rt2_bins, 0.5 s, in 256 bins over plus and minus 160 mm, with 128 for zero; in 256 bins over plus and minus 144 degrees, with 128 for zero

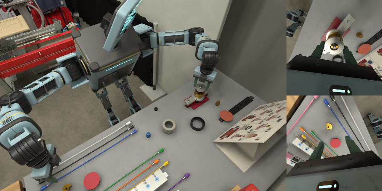R 536 -503 182, 0 0 -100, -90 44 0, 70. L 533 336 134, 0 0 -100, 91 41 0, 59. Base. Camera 921 -314 884, -54 34 -77, 57 82 -4

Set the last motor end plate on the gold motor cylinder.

0 128 128 128 128 128 128 93 129 129 116 128 128 128 142 128 128 128
